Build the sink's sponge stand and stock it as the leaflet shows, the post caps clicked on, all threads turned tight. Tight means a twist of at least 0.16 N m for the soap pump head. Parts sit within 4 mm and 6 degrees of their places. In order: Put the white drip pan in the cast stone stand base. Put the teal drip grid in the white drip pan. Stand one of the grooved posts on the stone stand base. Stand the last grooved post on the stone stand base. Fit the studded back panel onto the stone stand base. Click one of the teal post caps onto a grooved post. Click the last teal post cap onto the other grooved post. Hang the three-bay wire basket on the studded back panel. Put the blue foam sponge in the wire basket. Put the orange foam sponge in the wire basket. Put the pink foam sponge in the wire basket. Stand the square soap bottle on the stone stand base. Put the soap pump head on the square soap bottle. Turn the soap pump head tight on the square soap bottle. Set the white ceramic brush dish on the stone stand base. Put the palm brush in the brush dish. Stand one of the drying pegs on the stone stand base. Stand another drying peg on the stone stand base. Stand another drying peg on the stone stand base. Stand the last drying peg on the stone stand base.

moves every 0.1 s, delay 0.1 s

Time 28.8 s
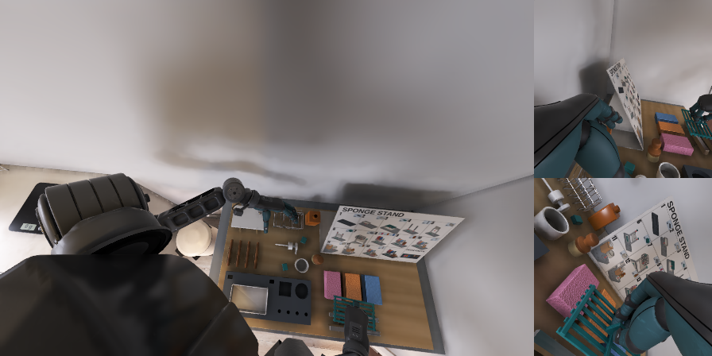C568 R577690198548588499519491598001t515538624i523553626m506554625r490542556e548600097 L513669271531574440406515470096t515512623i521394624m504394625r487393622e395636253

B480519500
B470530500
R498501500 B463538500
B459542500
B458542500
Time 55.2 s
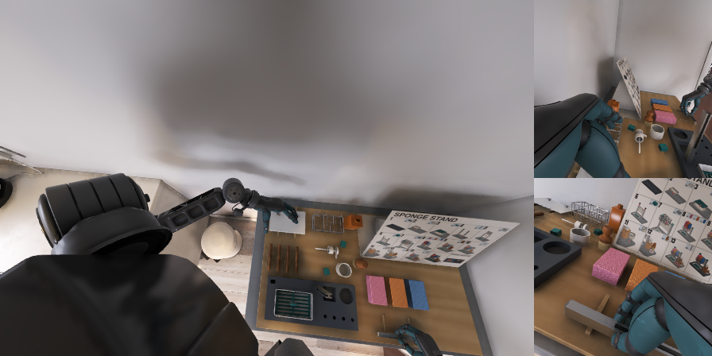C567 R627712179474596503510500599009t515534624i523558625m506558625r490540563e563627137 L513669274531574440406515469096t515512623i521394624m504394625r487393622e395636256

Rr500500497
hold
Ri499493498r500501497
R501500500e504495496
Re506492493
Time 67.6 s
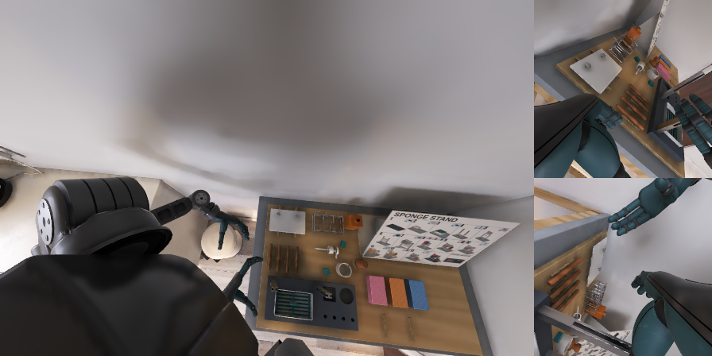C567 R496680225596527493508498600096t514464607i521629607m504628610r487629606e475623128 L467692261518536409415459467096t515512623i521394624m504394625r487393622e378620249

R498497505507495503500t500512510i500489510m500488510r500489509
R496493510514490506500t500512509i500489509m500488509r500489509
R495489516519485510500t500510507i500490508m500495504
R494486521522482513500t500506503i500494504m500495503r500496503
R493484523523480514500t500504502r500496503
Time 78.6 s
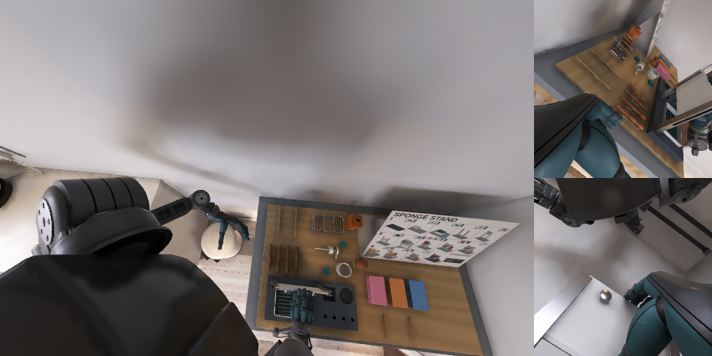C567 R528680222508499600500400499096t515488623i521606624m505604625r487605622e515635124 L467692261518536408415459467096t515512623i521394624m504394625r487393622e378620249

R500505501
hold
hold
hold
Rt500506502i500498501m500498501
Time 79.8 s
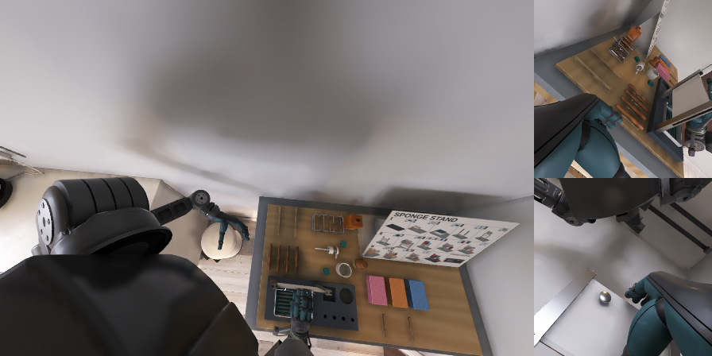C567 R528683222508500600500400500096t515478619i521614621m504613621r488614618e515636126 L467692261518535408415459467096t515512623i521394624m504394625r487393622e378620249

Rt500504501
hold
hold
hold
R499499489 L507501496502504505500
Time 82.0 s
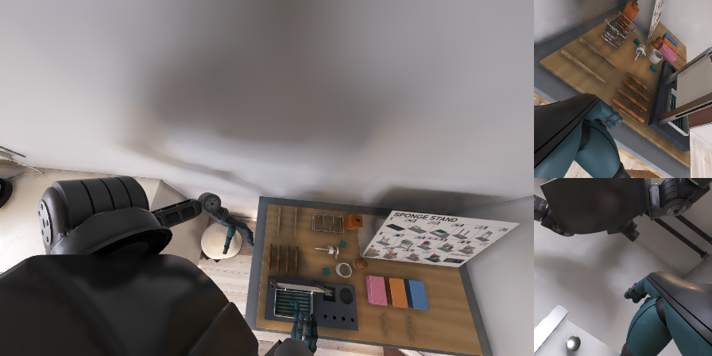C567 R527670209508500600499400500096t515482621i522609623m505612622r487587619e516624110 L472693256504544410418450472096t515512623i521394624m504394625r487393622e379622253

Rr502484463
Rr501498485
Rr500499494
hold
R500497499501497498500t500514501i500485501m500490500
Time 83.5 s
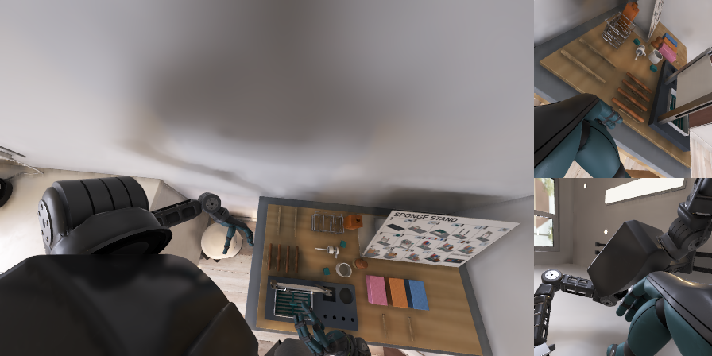C567 R526652213441498581455418465039t515519625i524572625m506574625r490540566e546621116 L472693256504544410418450471096t515512623i521394624m504394625r487393622e379622253

R510509525493482471500t500501500i500499500m500499500r500501500
R513512525490485471500t500505500i500497500m500497500r500500499
R519515525488489470500t500500501i500501500m500499500r500500501
R523518526487492469500
R527522529485495469500t500499500
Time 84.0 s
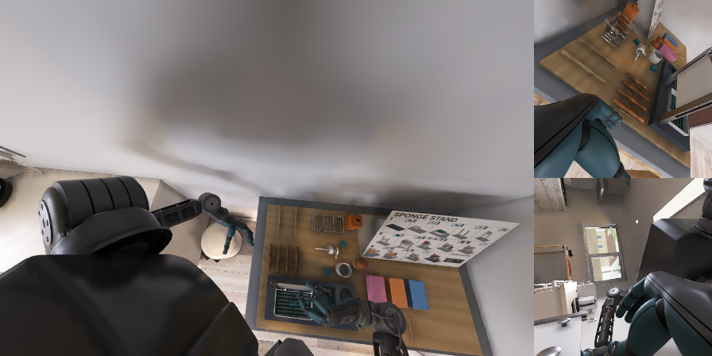C567 R532659225430542557430444456033t515523625i524570625m506572625r490540566e562623130 L472693256504544410418450471096t515512623i521394624m504394625r487393622e379622253

R529527531483499470500
R531533528481502471500
R531538520480504472500
R531543510480505474500
R530546499480506477500
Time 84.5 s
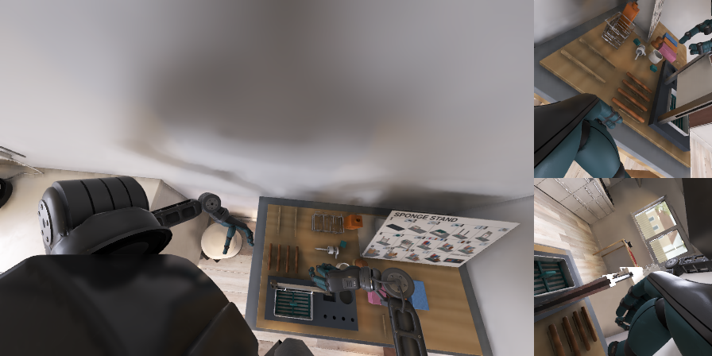C567 R548676239464587534409475467035t515522625i524572625m506572625r490540567e573623148 L472693256504544410418450471096t515512623i521394624m504394625r487393622e379622253

R529547491481506481500e500505517
R526544488482506484500
R520535488485505489500
R515523490489504493500
R507511494
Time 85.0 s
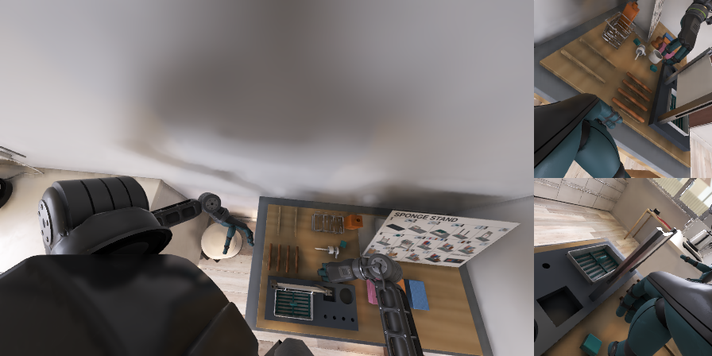C567 R563699234497600504402498482035t515522625i524572625m506572625r490540567e573625158 L472693256504544410418450471096t515512623i521394624m504394625r487393622e379622253

hold
R500500500500500499500
hold
hold
hold
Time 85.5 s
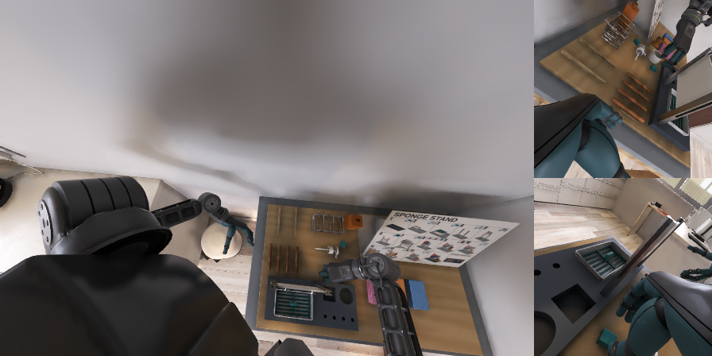C567 R566702233500600499401500483035t515522625i524572625m506572625r490540567e573625159 L472693256504544410418450472096t515512623i521394624m504394625r487393622e379622253

R499513501
R498526501
R497530501501499501500
R498524500
R500514500
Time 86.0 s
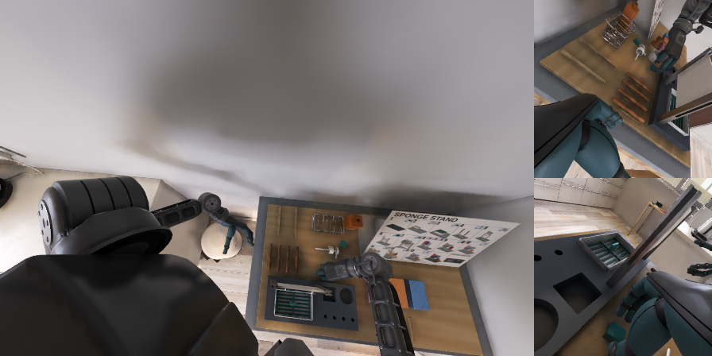C567 R565712233499600500402500483035t515522625i524572625m506572625r490540567e571627162 L472693256504544410418450471096t515512623i521394624m504394625r487393622e379622253

hold
hold
Rt500506500i500495500m500496500
hold
Rt500506500i500495500m500496500
Rt500505500i500495500m500496500
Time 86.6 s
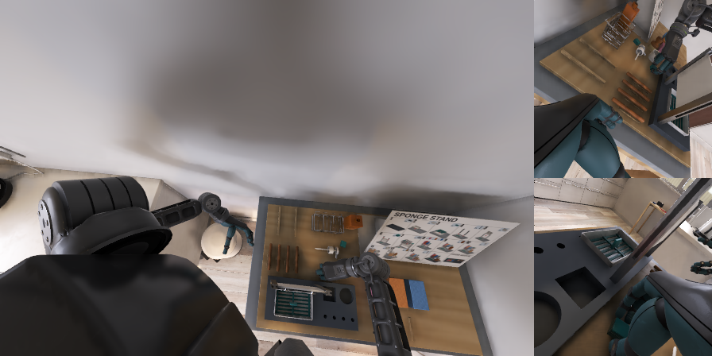C567 R565714233500600500402500483027t515526625i524568625m506569625r490540567e570628163 L472693256504544410418450472096t515512623i521394624m504394625r487393622e379622253

Rt500504500i500495500m500496500
Rt500504500i500495500m500496500
Rt500500499i500500499m500496500
Rt500506498i500497499m500498499r500500499
Rt502518494i499492497m500494497r500500497
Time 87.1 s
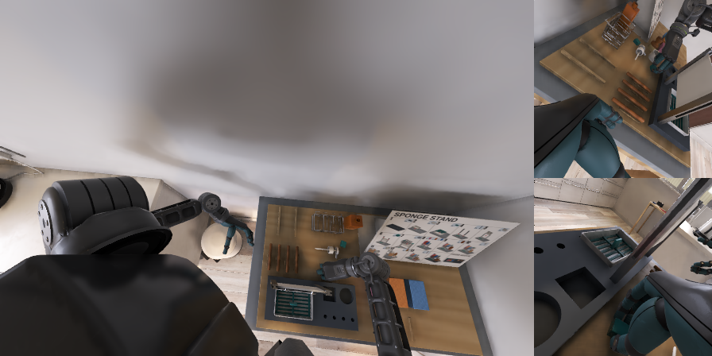C567 R565714233500600500402500483019t515530625i524563626m506564625r490540567e570628163 L472693256504544410418450471096t515512623i521394624m504394625r487393622e379622253

Rt503529489i498486496m500489495
Rt504531487i497485495m499487494r500500497
Rt503529488r500500497
Ri498484494m499486494
Rr500500497
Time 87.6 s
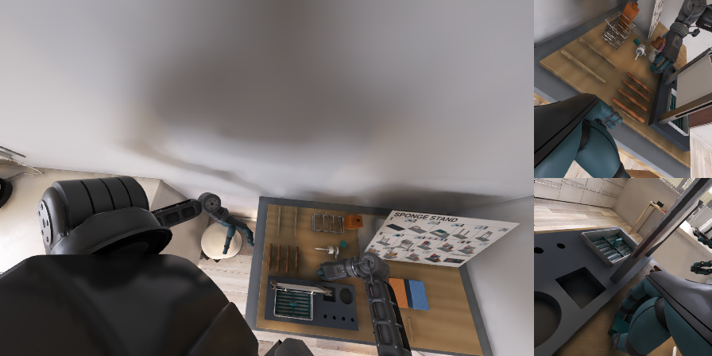C567 R565714233500600500402500483015t515533624i523563625m506564625r490541563e570628163 L472693256504544410418450472096t515512623i521394624m504394625r487393622e379622253

hold
R500498500i497485495r500501497
R499486501
R498473503500502499500
R495462510503507496500r500501498
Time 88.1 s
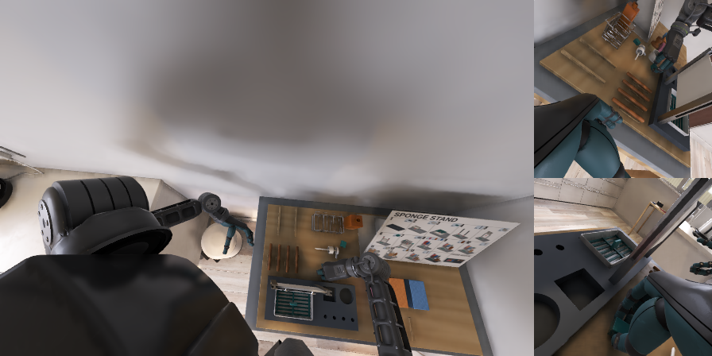C567 R565712233500600500402500483015t515533624i523563625m506563625r490541558e571628162 L472693256504544410418450471096t515512623i521394624m504394625r487393622e379622253

R488457519506513494500
R485456525509518494500
R485456529510521495500
R486455528511524498500
R487454527513526501500
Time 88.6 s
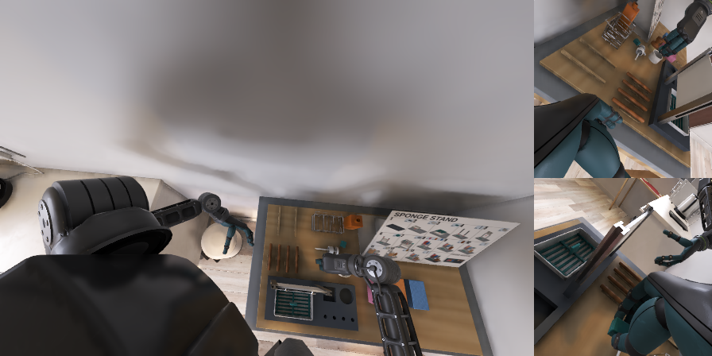C567 R560690243510599510401510508015t515533624i523563625m506563625r490542556e573624153 L472693256504544410418450472096t515512623i521394624m504394625r487393622e379622253

R491454523513528503500
R493454521514528506500
R495456519514528508500
R497460515513526509500e487503480
R498469511511521509500e487504484
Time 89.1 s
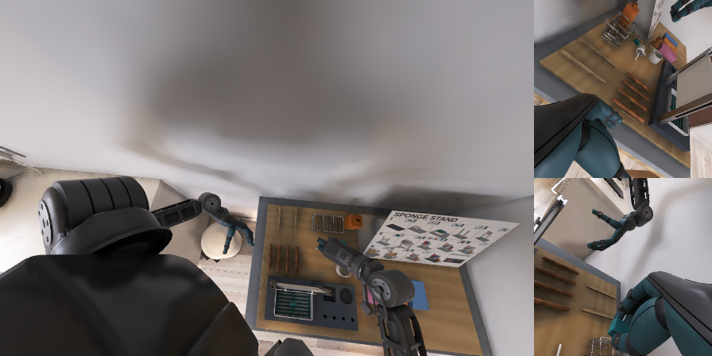C567 R555665256513595527417495556015t515533624i523563625m506563625r490542556e571623143 L472693256504544410418450472096t515512623i521394624m504394625r487393622e379622253

R499480508509515507500
R500491504505508504500
R500497501
hold
R500500500500500500500
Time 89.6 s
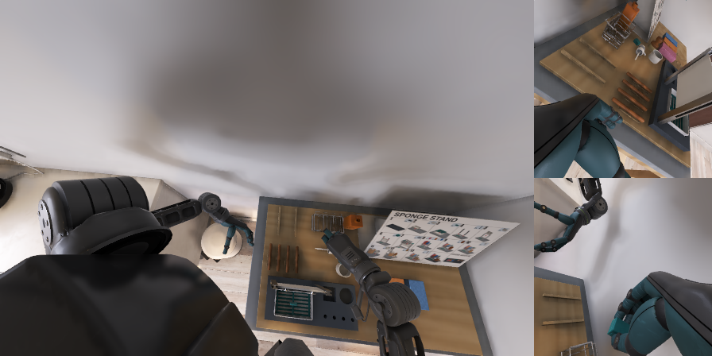C567 R554656260511593536434479572015t515533624i523563625m506563625r490542556e566624138 L472693256504544410418450472096t515512623i521394624m504394625r487393622e379622253

hold
B500500499
B499502492
B496504480
B492507465
B489510451
B487513439
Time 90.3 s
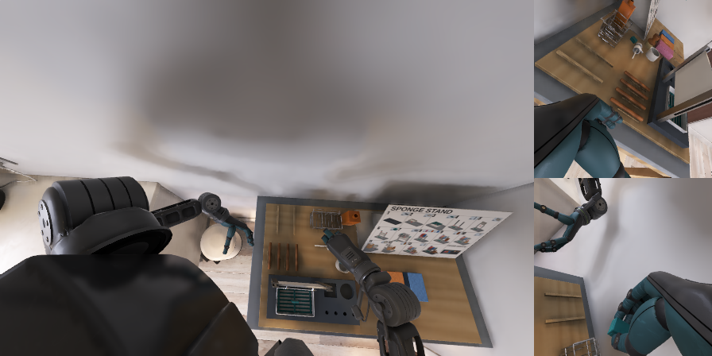C567 R554656259511593536435479573015t515533624i523563625m506563625r490542556e564624136 L472693256503544410418450473096t515512623i521394624m504394625r487393622e379622254

B484514431
B482513426
R500501499 B481512425
B481511427
B482510432
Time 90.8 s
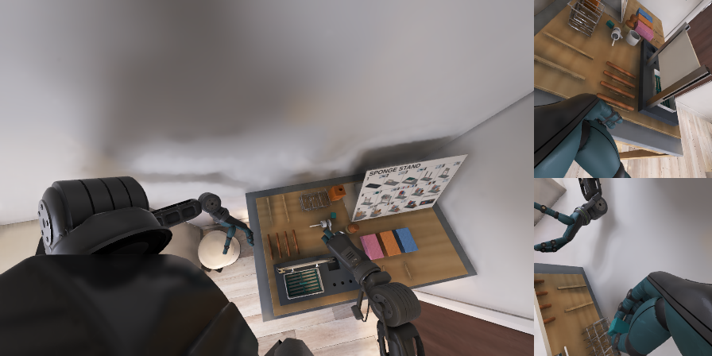C567 R555657258511593536435479573015t515533624i523563625m506563625r490542556e565626135 L472695256502544410418450473096t515512623i521394624m504394625r487393622e379623254

B484508439
B487505450
B490503463
B494502477
hold
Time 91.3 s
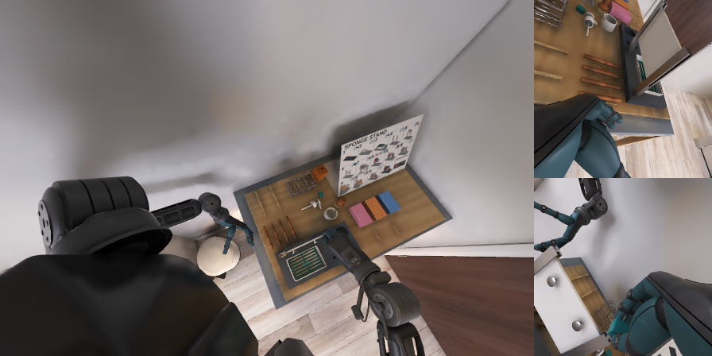C567 R556656260511593536434479572015t515533624i523563625m506563625r490542556e568624138 L474693257503544410418450472096t515512623i521394624m504394625r487393622e381622254

hold
hold
hold
hold
R500499504502506503500
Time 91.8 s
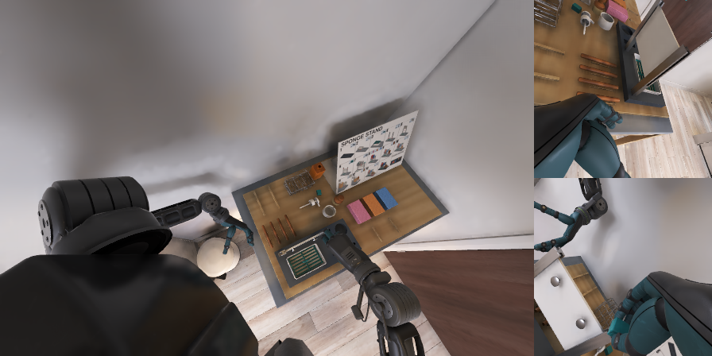C567 R552659260511593536434479572015t515533624i523563625m506563625r490542556e563627138 L469697257504544410418450472096t515512623i521394624m504394625r487393622e376625254

R500499509503512507500
R499502511504515509500
R500507511504514509500
R500514507503510506500
R500518503501505502500
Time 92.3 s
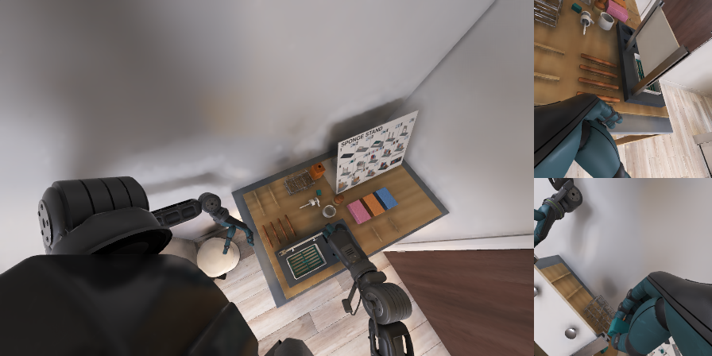C567 R552660264507592539452469582015t515533624i523563625m506563625r490542556e557632138 L469697257504544410418450472096t515512623i521394624m504394625r487393622e376625254

R499512501
R500504500
R500500500
hold
hold
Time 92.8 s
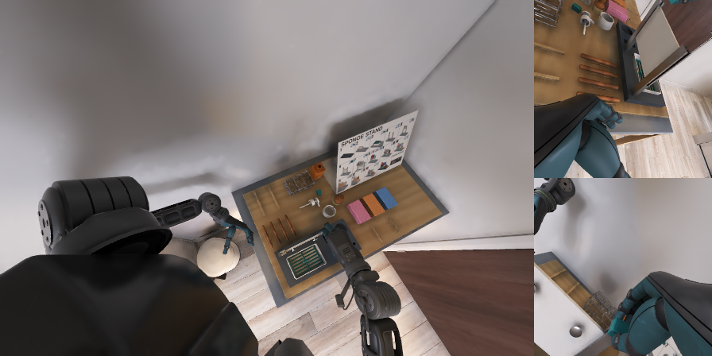C567 R552665265507592540456467584015t515533624i523563625m506563625r490542556e554634138 L469697257504544410418450472096t515512623i521394624m504394625r487393622e376625254

hold
R499500502496501498500
R499499504492502496500
R498499505490503496500
R498500504489503496500
R498500505489503495500
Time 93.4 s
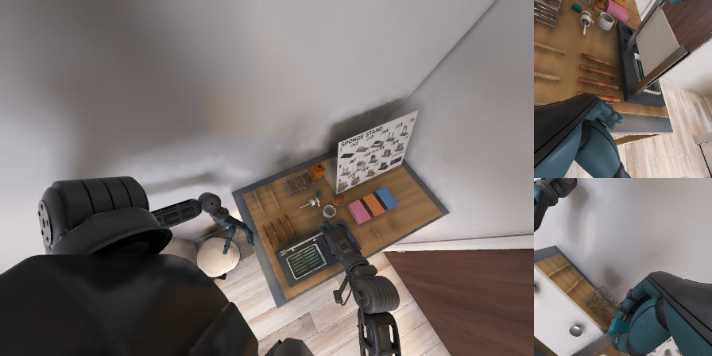C567 R551665266511594533457475587015t515533624i523563625m506563625r490542556e554636142 L469697257504544410418450472096t515512623i521394624m504394625r487393622e376625254

R499499505489503495500e505504522
R499499504490502495500
R498499504490502495500
R497500505489503495500
R498500505489503495500
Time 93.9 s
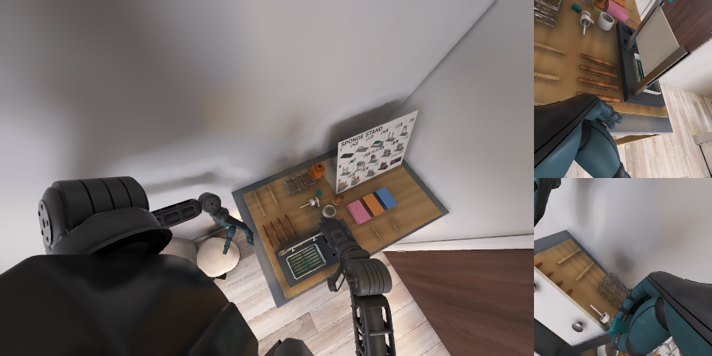C567 R551665268522597511460498592015t515533624i523563625m506563625r490542556e555639154 L469697257504544410418450472096t515512623i521394624m504394625r487393622e376625254

R498500505490502496500
R498500505490502496500
R498500505490502495500t504528488r500501499
R498500504489503495500
R498501504489503495500
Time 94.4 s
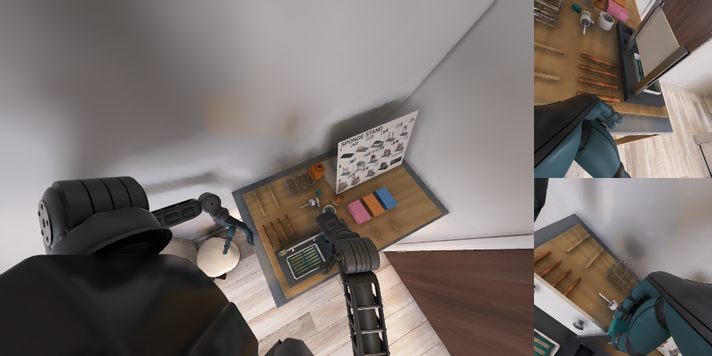C567 R550665269529596494465517592015t515533624i523563625m506563625r490542556e556640167 L469697257504544410418450472096t515512623i521394624m504394625r487393622e376625254

R498500505491502496500
R499500503494501497500
hold
hold
R499503500
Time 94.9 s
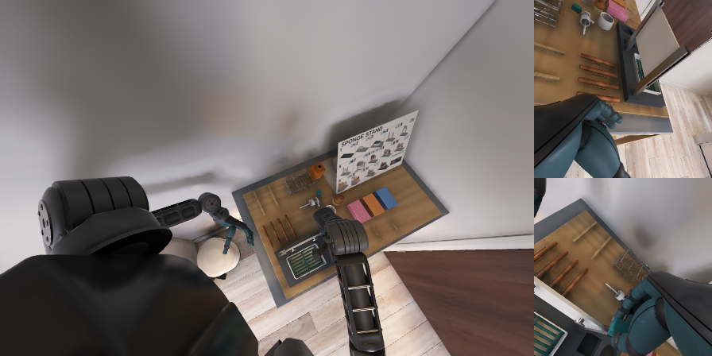C567 R550665271535591478470533589015t515533624i523563625m506563625r490543555e556639176 L469697257504544410418450472096t515512623i521394624m504394625r487393622e376625254

R499505501501501499500
R499507501
R499506500501501499500
R500504499501501499500
R501502499
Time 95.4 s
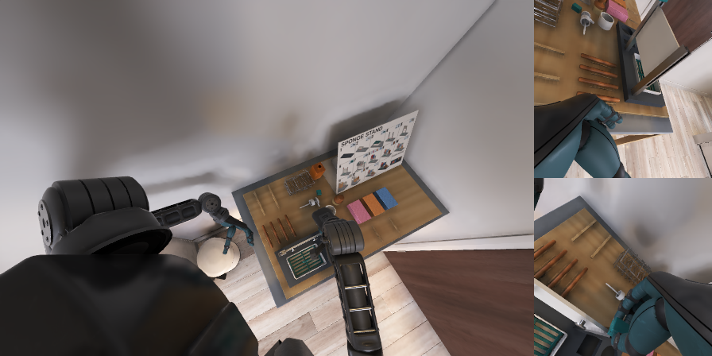C567 R549667271536591478471533590015t515533624i523563625m506563625r490543555e556640176 L469697257504544410418450472096t515512623i521394624m504394625r487393622e376625254

R503501498501500500500
R504500496502500501500
R504500494502500502500
R504500494502500502500
R505499495502499501500
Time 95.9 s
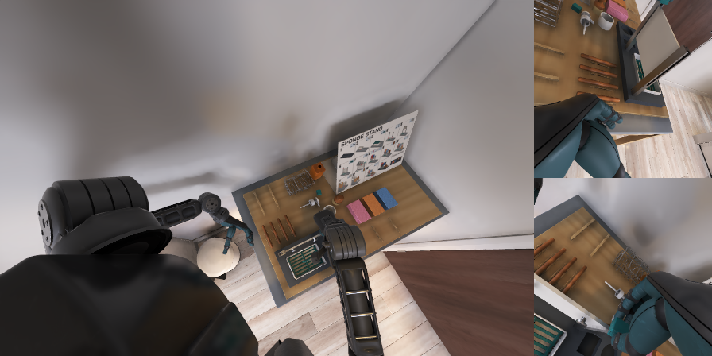C567 R550668269535592481472530591015t515533624i523563625m506563625r490543555e556640172 L469697257504544410418450472096t515512623i521394624m504394625r487393622e376625254

R505499494502499501500
R505500493502500502500
R505500494503500503500
R505501495505499507500
R505501497506499512500e503497482
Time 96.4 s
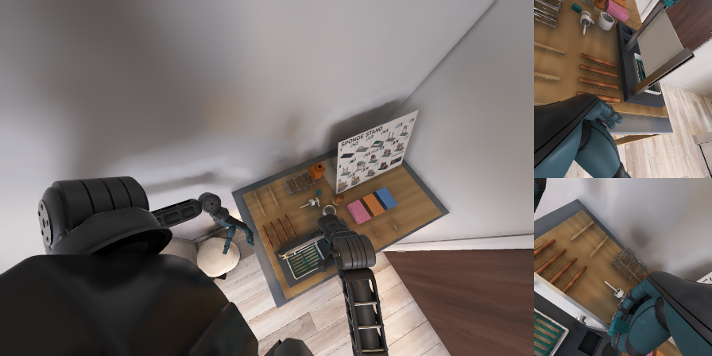C567 R553668267532593484470526592015t515533624i523563625m506563625r490543555e557639166 L469697257504544410418450472096t515512623i521394624m504394625r487393622e376625254

R505501497507499515500
R505501497508499515500
R505502496508499515500
R505502497507499514500
R503502498505499509500
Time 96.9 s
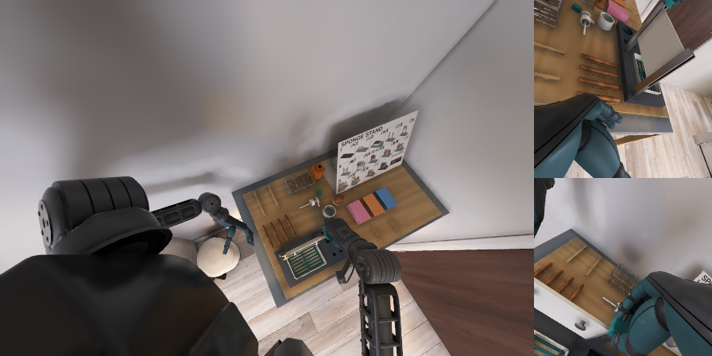C567 R554669266508600499464504593015t515533624i523563625m506563625r490543555e557638157 L469697257504544410418450472096t515512623i521394624m504394625r487393622e376625254

R501502499
Rt504527489i499484494
hold
hold
R499501501499500499500t504531486i497483493m499484492
